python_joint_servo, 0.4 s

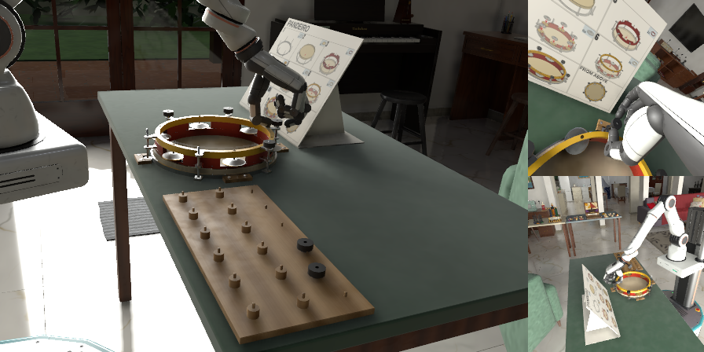R joints 0 25 114 -74 22 86, 671 -51 55, 0 0 -100, 86 -50 0, 14, tips 25 42 155, 24 92 156, 9 61 104, -14 60 91, -30 56 82. Torso joints 489. Base. Camera -146 -936 426, 61 69 -38, 76 -64 6
arm.servo_j([0.002, 0.443, 1.990, -1.286, 0.389, 1.502])
arm.gripper.move(0.014)
arm.move_thumb(0.025, 0.042, 0.155)
arm.move_index(0.024, 0.092, 0.156)
arm.move_middle(0.009, 0.061, 0.104)
arm.move_ring(-0.014, 0.060, 0.091)
arm.move_little(-0.030, 0.056, 0.082)
torso.move(0.489)
base.move(0.000, 0.000, 0.000)

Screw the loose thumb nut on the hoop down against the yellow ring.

arm.servo_j([0.001, 0.441, 1.991, -1.291, 0.389, 1.512])
arm.gripper.move(0.008)
arm.move_thumb(0.025, 0.046, 0.155)
arm.move_index(0.025, 0.087, 0.156)
arm.move_middle(0.009, 0.062, 0.105)
arm.move_ring(-0.014, 0.057, 0.094)
arm.move_little(-0.030, 0.055, 0.084)
